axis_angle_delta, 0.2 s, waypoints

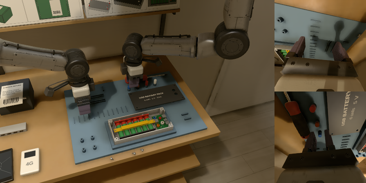R 166 -15 62, 0 0 -100, -100 -1 0, 27. L 90 199 80, 0 0 -100, 100 0 0, 82. Base. Camera -503 213 688, 67 -25 -69, -31 -95 4

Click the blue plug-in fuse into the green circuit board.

right position: 0.4 0.1 -0.2; rotation: 0.33 -0.90 -0.28 0.2
left position: 0.0 0.0 0.0; rotation: -0.62 0.79 -0.03 0.1
base: 0.0 0.0 0.0
